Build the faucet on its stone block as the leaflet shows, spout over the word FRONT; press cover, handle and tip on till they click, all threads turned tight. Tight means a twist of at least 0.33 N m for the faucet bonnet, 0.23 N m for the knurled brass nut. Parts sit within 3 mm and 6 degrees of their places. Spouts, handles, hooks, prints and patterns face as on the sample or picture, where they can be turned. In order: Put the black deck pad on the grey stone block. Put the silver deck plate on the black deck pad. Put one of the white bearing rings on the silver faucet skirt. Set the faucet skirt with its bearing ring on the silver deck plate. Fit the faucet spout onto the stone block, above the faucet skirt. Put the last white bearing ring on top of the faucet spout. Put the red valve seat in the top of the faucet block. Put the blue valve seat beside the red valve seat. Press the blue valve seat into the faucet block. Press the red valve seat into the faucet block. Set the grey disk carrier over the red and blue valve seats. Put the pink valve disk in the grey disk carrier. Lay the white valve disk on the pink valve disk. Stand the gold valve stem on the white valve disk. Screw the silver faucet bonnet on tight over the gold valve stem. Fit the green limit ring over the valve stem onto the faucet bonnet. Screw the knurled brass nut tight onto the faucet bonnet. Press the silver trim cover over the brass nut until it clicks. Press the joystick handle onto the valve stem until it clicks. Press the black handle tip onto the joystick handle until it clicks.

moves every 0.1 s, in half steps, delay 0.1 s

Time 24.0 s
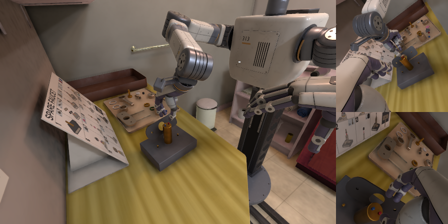C533 R495579363500600501437500577024t517531621i523570624m506570623r490543556l478542551e507517423 L553549309478595522568531434096t515512623i521394624m504394625r487393622l472396602e650542298

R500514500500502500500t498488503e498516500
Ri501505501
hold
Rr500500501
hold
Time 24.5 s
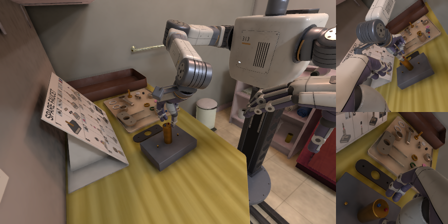C533 R495582363500600500438500579037t515521624i524573625m507572625r490540566l479540560e507519423 L553549309477595522568531434096t515512623i521394624m504394625r487393622l472396602e650542298

hold
Rt500498501i500503501m500499499
Rt500490502i498512502m499487491
Rt500480501i495521501m498475475
Rt500477499i495526498m499477462
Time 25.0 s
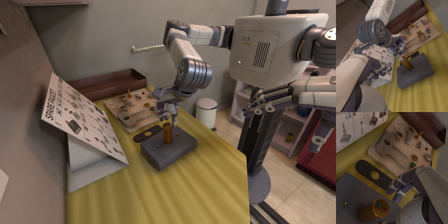C533 R495582363500600500438500579046t515510626i522586627m506557614r490540566l479540560e507519423 L553549309477595522568531434096t515512623i521394624m504394625r487393622l472396602e650542298

Rt500478497i495519497m500487462
Rt500486497m501495480
Ri496504498m501498493
Rt500497499i498501499m500500496
hold
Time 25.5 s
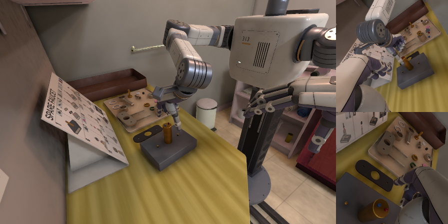C533 R495582363500600500438500579070t515489623i516603624m506543578r490540566l479540560e507519423 L553549309478595522568531434096t515512623i521394624m504394625r487393622l472396602e650542298

hold
hold
R500486500t500514501i499493500e498502502
R498472502t501517500i500489500
R487466513t500515496
R473472525t500509493i500490490
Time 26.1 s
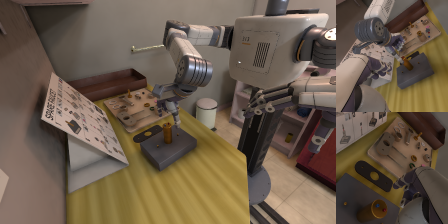C533 R495580363500600500438500579055t515500624i515594626m506544575r490540566l479540560e507519423 L553549309478595522568531434096t515512623i521394624m504394625r487393622l472396602e650542298

R460492540i500495493e478474539
R450512548t500503494i500497492e476472545
R444526552t500505497i500499501m500500499e474482545
R444532552500500500500t500501498i500499498e472496547
R446536552t499500499e472506547
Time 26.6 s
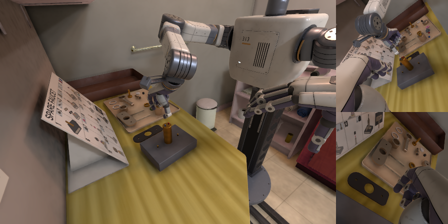C533 R486579372500600500438500579039t515510615i515584617m506544575r490540566l479540560e502514432 L553549309477595522568531434096t515512623i521394624m504394625r487393622l472396602e650542298

R448538550t500499500
R450544546t500499500
R454550542
R465560533500498500500
R477568523
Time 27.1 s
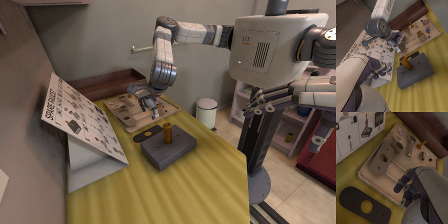C533 R474588383500600500438500579039t515510615i515583616m506544574r490540566l479540560e496517442 L553549309477595522568531434096t515512623i521394624m504394625r487393622l472396602e650542298

R488572510
R496570502
R500556500
R502540500
R500520500
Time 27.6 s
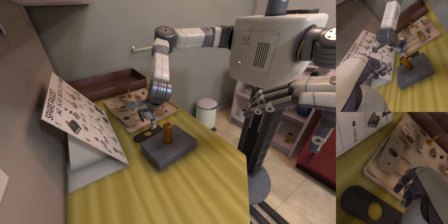C533 R471605386500600500437500578039t515510614i515583616m506544574r490540566l479540560e494528443 L553549309478595522568531434096t515512623i521394624m504394625r487393622l472396602e650542298

hold
R500502500
R500500500
hold
R500502500
R500506500
R500512500
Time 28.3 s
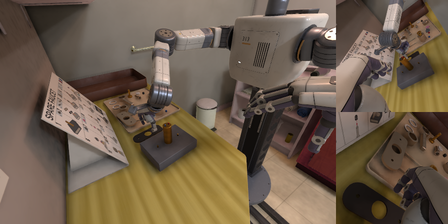C533 R471607387500600500437500578039t515510614i515583616m506544574r490540566l479540560e494528443 L553549309477595522568531434096t515512623i521394624m504394625r487393622l472396602e650542298

R500514500
R500514500
R500512500
R500512500
R500514500
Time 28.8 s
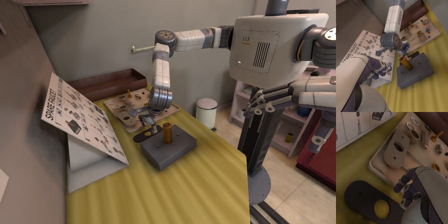C533 R471610386500600500437500578039t515510614i515583616m506544574r490540566l479540560e494530442 L553549309478595522568531434096t515512623i521394624m504394625r487393622l472396602e650542298

R500514500
R500514500
R500512500
R500512500
R500512500
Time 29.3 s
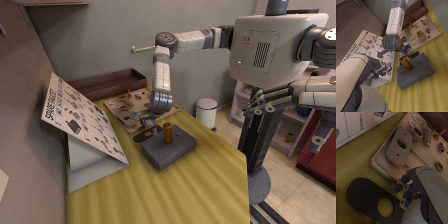C533 R471613386500600500437500578039t515510614i515583616m506544574r490540566l479540560e495533441 L553549309478595522568531434096t515512623i521394624m504394625r487393622l472396602e650542298

R500514500
R500510500
hold
R500500500
hold
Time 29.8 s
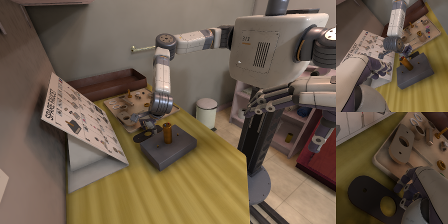C533 R471615386500600500437500578039t515510614i515584615m506544574r490540566l479540560e495534441 L553549309477595522568531434096t515512623i521394624m504394625r487393622l472396602e650542298

hold
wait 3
R500506500t500502499i500499500
R500512500t500506500i500494500m500500499r500500499l500500499
Rt501510499i501490498m500500497r500500497l500500497
R500512500t501513499i502487498
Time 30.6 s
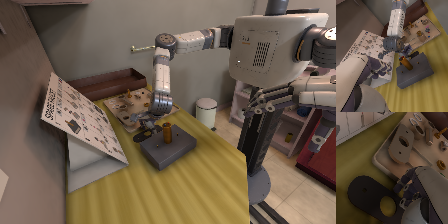C533 R471615386500600500437500578036t515512614i515581615m506544573r490540565l479540559e495534441 L553549309477595522568531434096t515512623i521394624m504394625r487393622l472396602e650542298

R498510502500500500500i501491498m500500497r500500497l501500497
R498510502t500505499i500498499m501500497r500500497
Rt501501500i500501500m501500497r500500497l500500498
R500512502t501501499i500500499m500500497r500501498
R500512502t501500500m500500499l500501499
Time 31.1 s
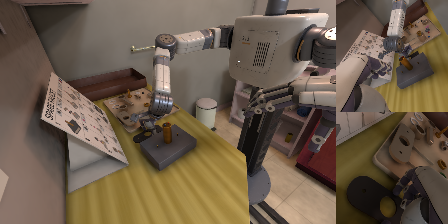C533 R471615386500600500437500578030t515516612i516577613m507544568r490540560l479540555e495534441 L553549309477595522568531434096t515512623i521394624m504394625r487393622l472396602e650542298

hold
R500512502
Rr499501501
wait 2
R500506500
R500498502
R500490502
R500486500t500502499i500499499
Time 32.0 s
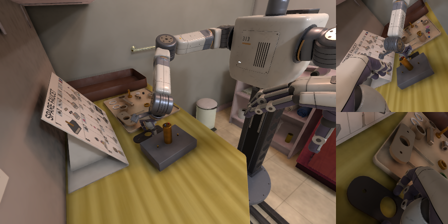C533 R471615386500600500437500578030t516516612i516577613m507544568r490541561l479541554e495534442 L553549309477595522568531434096t515512623i521394624m504394625r487393622l472396602e650542298

R500486500t500502498
Rt500503498i500499499r500500499
Rt500500495i500500496m500499507r500499505l500498505
hold
R498502500t500499497l500499504
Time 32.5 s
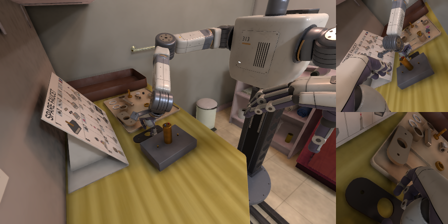C533 R471613387500600500437500578026t516519609i516575610m507543569r490541562l479540556e494533442 L553549309477595522568531434096t515512623i521394624m504394625r487393622l472396602e650542298

Rt501504499i501494499
Ri501495500
Rt501504500i501495500
R500500500i500495500
Rt500502500i500495500
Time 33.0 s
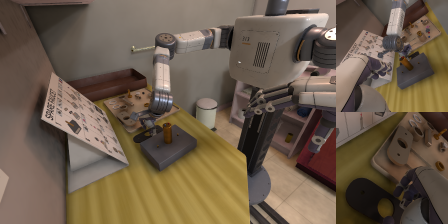C533 R470614387500600500437500578020t517522606i517571608m507543574r490540566l478539560e494533442 L553549309477595522568531434096t515512623i521394624m504394625r487393622l472396602e650542298

Ri501495500
Rt500504500i500495500
Rt501504500i501495500
Rt501504500i501495500
Rt501504500i501495500
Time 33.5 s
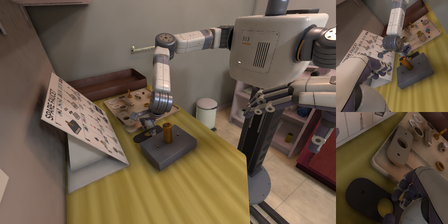C533 R471613387500600500437500578012t517526606i518563608m507543574r490540566l478539560e494533442 L553549309478595522568531434096t515512623i521394624m504394625r487393622l472396602e650542298

Rt500504500i500495500
Rt500504500i500495500
Rt500504500i501495500
Rt500504500i501495500
Rt500504500
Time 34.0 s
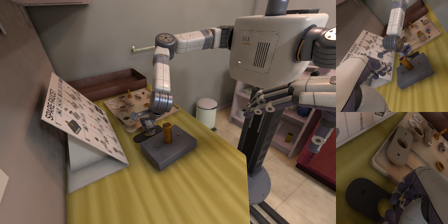C533 R470613387500600500437500578002t518532607i519555608m507543574r490540566l478539560e494533442 L553549309478595522568531434096t515512623i521394624m504394625r487393622l472396602e650542298

Rt500498500i499507500
Rt499486501i497522499
Rt497482503i496526501
R500502500t498486502
Rt499492500
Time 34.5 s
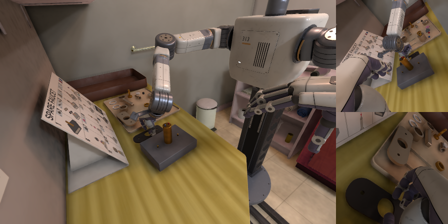C533 R470613387500600500437500578020t516523608i517572608m507543574r490540566l478539560e494533442 L553549309478595522568531434096t515512623i521394624m504394625r487393622l472396602e650542298

R500504500t500496499i500502500
hold
R500504500
hold
R500504500
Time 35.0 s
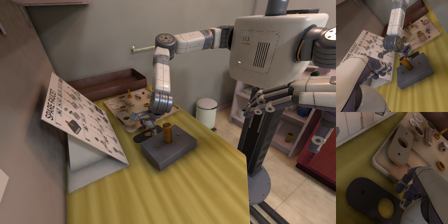C533 R470614387500600500437500578032t516515608i516579609m507543574r490540566l478539560e494533442 L553549309478595522568531434096t515512623i521394624m504394625r487393622l472396602e650542298

hold
hold
R500502500
hold
hold
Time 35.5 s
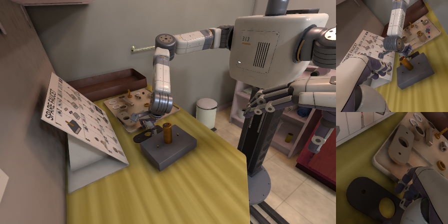C533 R470615387500600500437500578032t516515608i516579609m507543574r490540566l478539560e494534442 L553549309477595522568531434096t515512623i521394624m504394625r487393622l472396602e650542298

R500502498
hold
R502502500
R500502500
R500502500500502500500
hold
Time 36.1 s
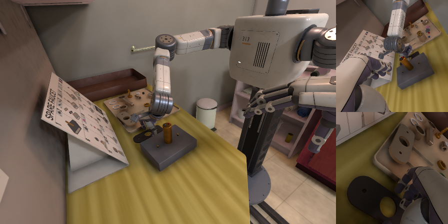C533 R471615386500600500437500578032t516515608i516579609m507543574r490540566l478539560e495534442 L553549309478595522568531434096t515512623i521394624m504394625r487393622l472396602e650542298

hold
R500504500
R502508502
R502510502500498498500
R500510500
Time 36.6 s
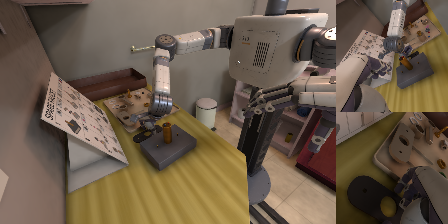C533 R471616386500600500438500579032t516515608i516579609m507543574r490540566l478539560e495535441 L553549309477595522568531434096t515512623i521394624m504394625r487393622l472396602e650542298

R500508500
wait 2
Rt500501500i500499500
Rt500504500i500496500m500500499r500500499l501500499
Ri500495499m500500497r500500497l501500497
Rt500504500
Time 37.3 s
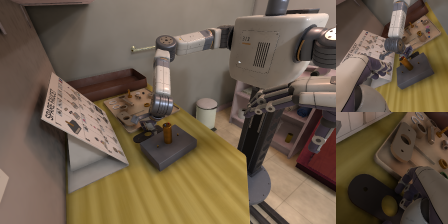C533 R471617386500600500437500578031t516515608i516579608m507543574r490540565l479539559e495535441 L553549309477595522568531434096t515512623i521394624m504394625r487393622l472396602e650542298

Rm500500497r500500497l500500497
Rm500500497r500501497l500501498
Rm500500497
hold
R500502500m500501498l500501499
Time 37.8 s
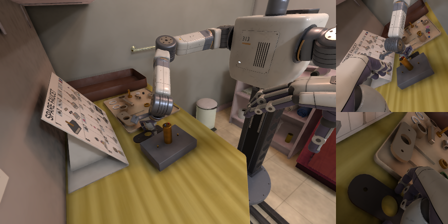C533 R471617386500600500437500578031t515515608i516578608m507543569r490541561l479540555e495535441 L553549309477595522568531434096t515512623i521394624m504394625r487393622l472396602e650542298

R500496500
R500490500
R500484500
R500484500t501505499r500500499
Rt501506499i501495499m500500498r500501498l501500499
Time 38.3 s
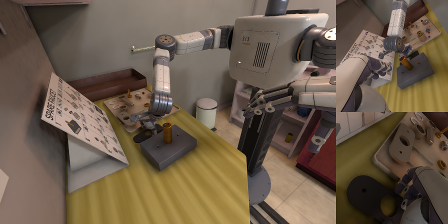C533 R471615386501600500437501578031t515515608i516578608m507544567r490541560l478541554e494535442 L553549309478595522568531434096t515512623i521394624m504394625r487393622l472396602e650542298

hold
Rt500507499i501494499m500500497r500501498l500501498
hold
R500496500500500502500m500501498r500501498l500501498
R500482500496500504500
R502466502492500508500
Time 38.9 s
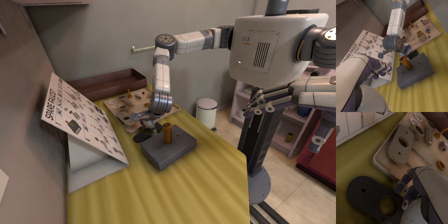C533 R471614386500600500437500578031t516516608i516578609m507545563r490543557l478542552e494533442 L553549309478595522568531434096t515512623i521394624m504394625r487393622l472396602e650542298

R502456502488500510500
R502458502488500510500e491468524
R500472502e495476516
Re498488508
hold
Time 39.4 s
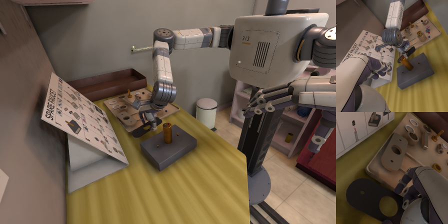C533 R471606387493599492437502578031t516516608i516578609m507545563r490543557l478542551e492528447 L553549309477595522568531434096t515512623i521394624m504394625r487393622l472396602e650542298

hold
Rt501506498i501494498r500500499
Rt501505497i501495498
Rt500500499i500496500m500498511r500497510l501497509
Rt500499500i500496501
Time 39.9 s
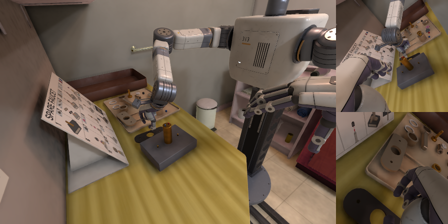C533 R471605387493600492437502578019t517524606i517570606m507545563r490543556l478542551e492528447 L553549309477595522568531434096t515512623i521394624m504394625r487393622l472396602e650542298

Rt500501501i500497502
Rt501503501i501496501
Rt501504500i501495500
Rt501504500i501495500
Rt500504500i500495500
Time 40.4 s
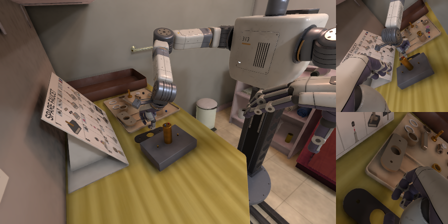C533 R471606387494600493437502578012t517526607i518564608m507543574r490540566l479539560e492528447 L553549309478595522568531434096t515512623i521394624m504394625r487393622l472396602e650542298

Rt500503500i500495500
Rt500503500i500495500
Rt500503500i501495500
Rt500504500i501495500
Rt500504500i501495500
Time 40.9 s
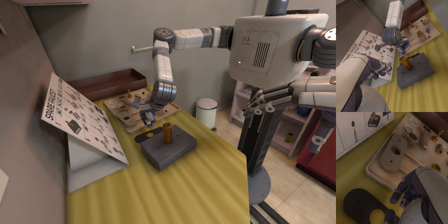C533 R471606387494600493437502578002t517533607i519555608m507543574r490540566l479539560e492528447 L553549309478595522568531434096t515512623i521394624m504394625r487393622l472396602e650542298

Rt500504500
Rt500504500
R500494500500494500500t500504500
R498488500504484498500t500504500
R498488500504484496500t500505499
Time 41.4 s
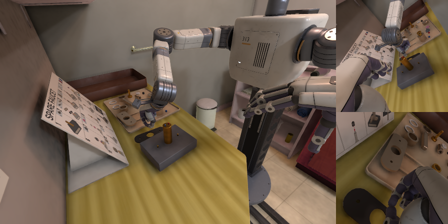C533 R471605387494600493437502577000t517538607i520551608m507543574r490540566l479539560e492528447 L553549309478595522568531434096t515512623i521394624m504394625r487393622l472396602e650542298

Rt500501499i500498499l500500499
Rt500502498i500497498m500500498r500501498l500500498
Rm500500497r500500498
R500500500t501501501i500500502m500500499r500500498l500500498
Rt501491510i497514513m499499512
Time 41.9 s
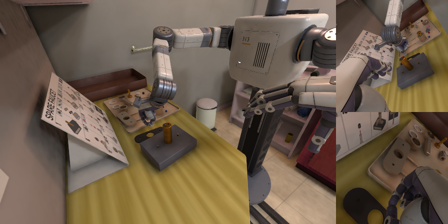C533 R471604387496600494431502573000t517539606i519551608m507543572r490540565l479539558e492526448 L553549309478595522568531434096t515512623i521394624m504394625r487393622l472396602e650542298

Rt499472518i500534519m498513538l501500500
Rt497457515i501545513m496548550r500500501l500500501
Rt498461506i504533503m498560537r500500502l500500502
Rt499476499i506520497m502541513
Rt500490498m503520500
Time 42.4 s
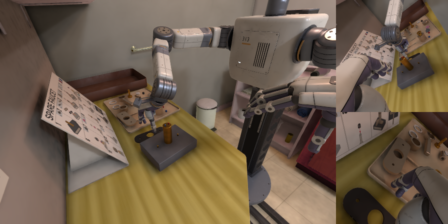C533 R471604387496600494431502573086t515494625i520598627m503593626r490540565l479539559e492526448 L553549309478595522568531434096t515512623i521394624m504394625r487393622l472396602e650542298

Ri503507498m502509499
hold
hold
R500486500500496500500t500504501i500497501m500498500
R498472498500490500500t500509501i500489501m500489500
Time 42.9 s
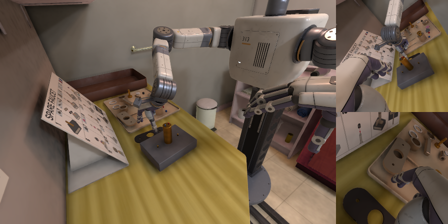C533 R471603387496600494431502572096t515489623i524605625m506605625r490540566l479539559e492526448 L553549309478595522568531434096t515512623i521394624m504394625r487393622l472396602e650542298

R494474494502478500500i500489501m500489500
R492488490502466500500t499506500i500496500m500495500
R490502488502458500500m500499500
R488504489502454500500t500508501i500497500m500496500r500500499l500500499
R488508489502456500500t500504501i500499500m500498500r499500500l501500500e497488516
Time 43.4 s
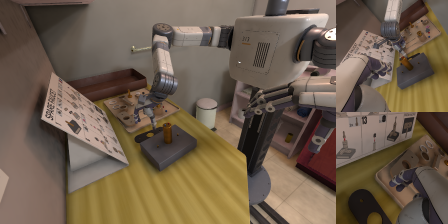C533 R469600385497600494416501555082t515499624i524596626m506596625r490540566l479539559e491523451 L553549309477595522568531434096t515512623i521394624m504394625r487393622l472396602e650542298

R490506488502456500500t500499500i500499500r500500501
R492508488502456500500m500501500r500500501l500500501
R492508488502456500500
R490510488502456500500
R490510488502456500500
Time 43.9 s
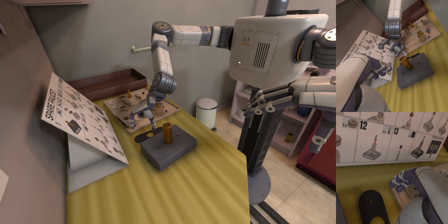C533 R466602382500600496401500517080t515499625i524594626m506594625r490540566l479539560e490522456 L553549309477595522568531434096t515512623i521394624m504394625r487393622l472396602e650542298

R490510490502456500500
R490510490502456500500e495498524
R492510490502456500500e497494518
R492510488502456500500
R492510490502456502500
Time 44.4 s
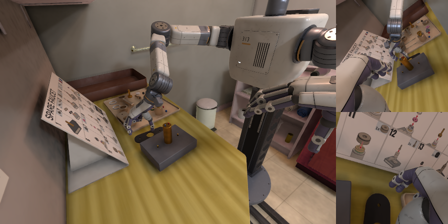C533 R464605379501600498402501480080t515499624i524594626m506594625r490540566l479539560e489522461 L553549309477595522568531434096t515512623i521394624m504394625r487393622l472396602e650542298

R492510490502456502500
R492512490502456502500
R492514492500458500500
R496520494500466500500
R498526498500478500500
